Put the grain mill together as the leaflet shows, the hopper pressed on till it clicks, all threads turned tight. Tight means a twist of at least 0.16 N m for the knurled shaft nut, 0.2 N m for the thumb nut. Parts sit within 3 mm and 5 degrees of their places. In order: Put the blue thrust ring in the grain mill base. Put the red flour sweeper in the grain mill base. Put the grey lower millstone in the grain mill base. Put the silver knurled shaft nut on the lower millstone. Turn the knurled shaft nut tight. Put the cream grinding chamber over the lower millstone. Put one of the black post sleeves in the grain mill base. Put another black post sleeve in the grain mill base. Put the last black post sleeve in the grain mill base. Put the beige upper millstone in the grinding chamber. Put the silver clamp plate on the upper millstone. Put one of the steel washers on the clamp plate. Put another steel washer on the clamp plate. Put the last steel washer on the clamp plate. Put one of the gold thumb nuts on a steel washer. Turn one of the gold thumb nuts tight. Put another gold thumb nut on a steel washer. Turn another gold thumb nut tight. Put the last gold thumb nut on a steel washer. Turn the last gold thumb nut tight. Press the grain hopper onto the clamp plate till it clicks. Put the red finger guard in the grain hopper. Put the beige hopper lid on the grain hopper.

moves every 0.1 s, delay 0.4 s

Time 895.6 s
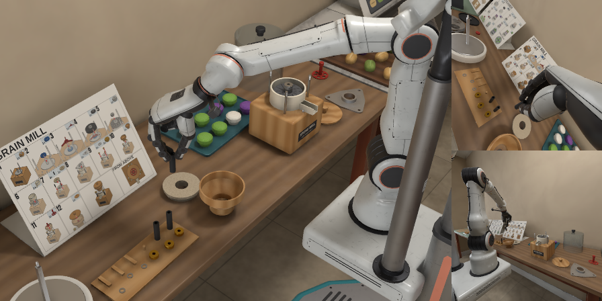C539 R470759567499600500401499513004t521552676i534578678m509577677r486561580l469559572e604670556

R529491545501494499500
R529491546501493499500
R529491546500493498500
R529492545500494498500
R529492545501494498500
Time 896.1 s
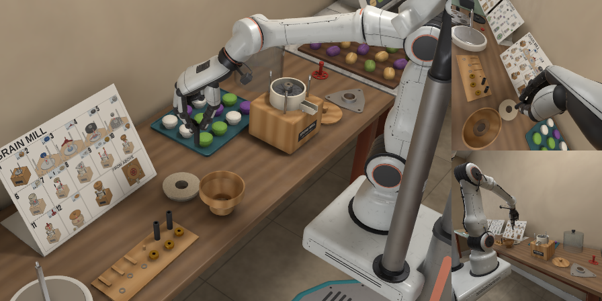C539 R487754593499600500400499499004t521552676i534578678m509577677r486561580l469559572e612670553

R529491546501493499500
R528492545500493499500i498493498m500497499
R529493545500494498500
R530492546500494498500
R529492545500493498500
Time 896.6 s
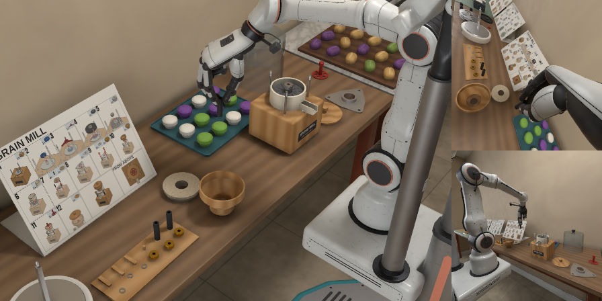C539 R502748617498600500401498486004t521552676i534578678m509577677r486561580l469559572e607670555

R529492545500493498500
R529492545500494498500
R529493544500494498500
R529493544500493498500
R527493542500494498500
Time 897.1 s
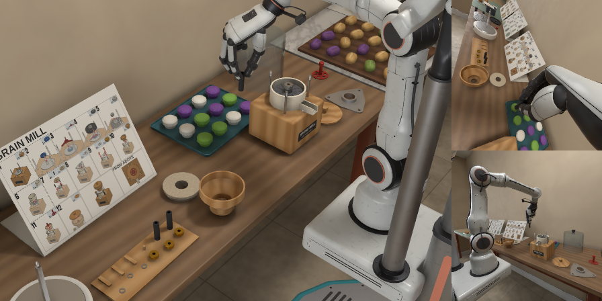C539 R517744641497600500404497474004t521551677i534577678m509577677r486561580l469559572e600671567

R524495537500494498500
R519499529500494499500
R514506521
R510512514500499498500
R506517508
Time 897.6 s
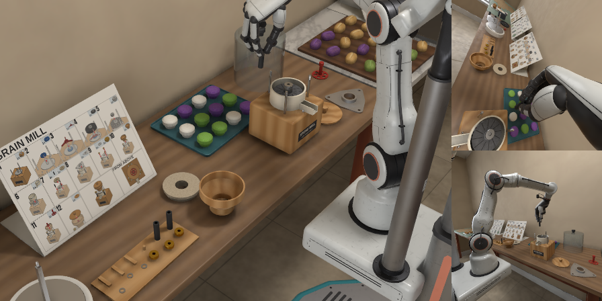C539 R532739664497600500407497463004t521551677i534577678m509577677r486561580l469559572e596676586

R503518503
R501512500
R501503499
hold
hold
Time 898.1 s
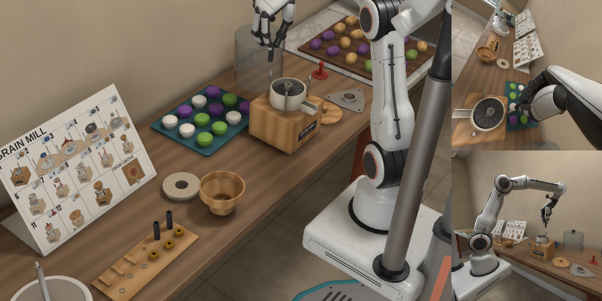C539 R538744674498600499409498458004t521551677i534577678m509577677r486561580l469559572e596679593

hold
hold
R500499499
hold
hold
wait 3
